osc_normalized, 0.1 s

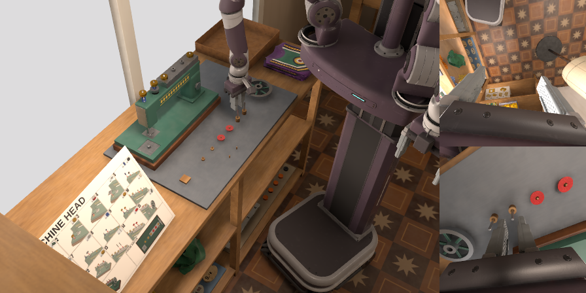R 257 -356 92, 1 0 -100, 100 7 1, 21. L 294 359 432, 0 0 -100, 0 100 0, 94. Base. Camera 1072 623 1230, -41 -55 -73, -80 60 -1

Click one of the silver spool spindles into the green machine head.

[0.001, 0.001, -0.043, 0.000, 0.000, 0.000, 0.56, 0.000, 0.000, 0.000, 0.000, 0.000, 0.000, -1.00, 0.000, 0.000, 0.000]
